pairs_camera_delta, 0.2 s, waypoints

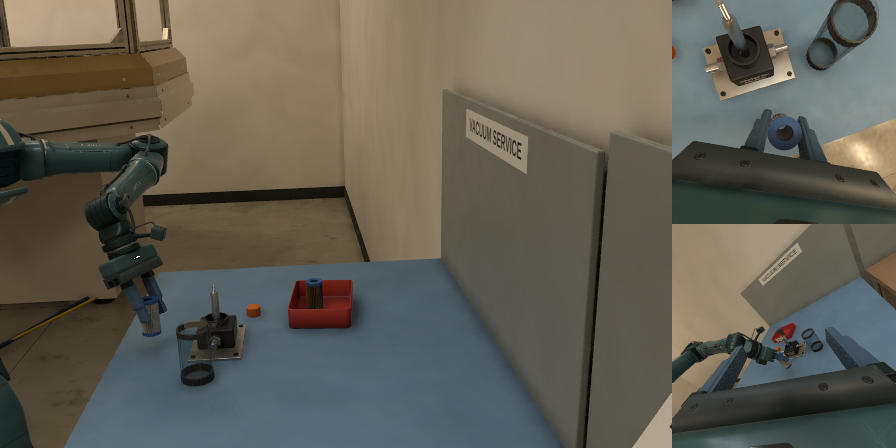R -546 46 1040, 91 -7 40, 35 61 -71, 110. L -351 168 1317, 40 91 7, -45 26 -86, 35. Base. Camera 596, -3 -96 -27

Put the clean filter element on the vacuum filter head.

R: position x=+0 y=+0 z=+0 | L: position x=+6 y=-49 z=-12 rotation rx=+0.4 ry=-2.0 rz=-0.3 grip=-5
